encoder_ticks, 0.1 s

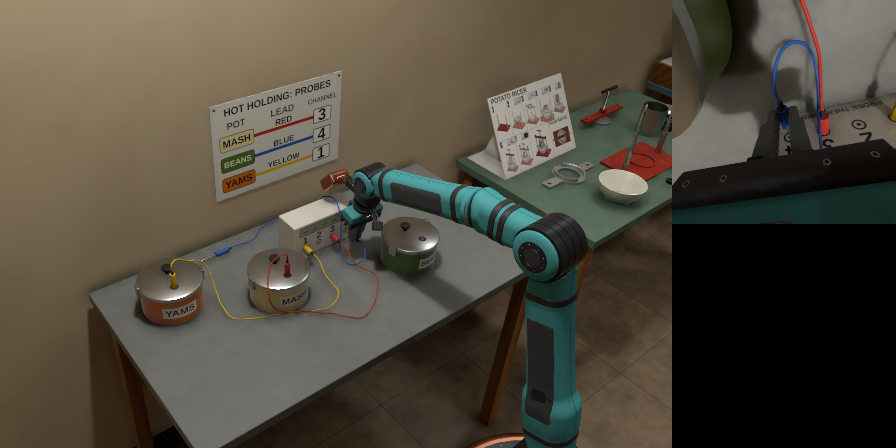R joints -5 10 98 0 59 2, 795 62 60, 24 1 -97, -6 100 0, 13. Base. Camera -412 1015 1234, 65 -48 -59, -56 -82 4
1992,2157,3158,2043,2719,2069,13,0,0,2048

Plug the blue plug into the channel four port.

1994,2160,3155,2043,2719,2067,0,0,0,2048
